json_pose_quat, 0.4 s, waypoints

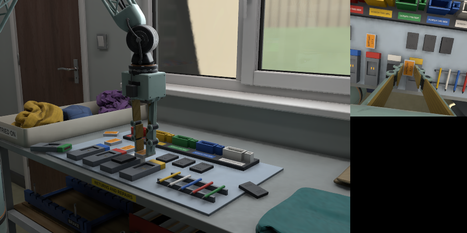R 401 -520 82, 2 2 -100, 1 -100 -2, 38. Base. Camera -403 -1354 439, 73 64 -22, 66 -75 0
{"arm": {"position": [0.401, -0.520, 0.082], "rotation": [0.008, -1.000, -0.003, -0.008], "gripper": 0.038}, "base": [0.000, 0.000, 0.000]}

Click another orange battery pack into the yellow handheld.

{"arm": {"position": [0.368, -0.546, 0.067], "rotation": [0.001, -1.000, -0.003, 0.001], "gripper": 0.026}}
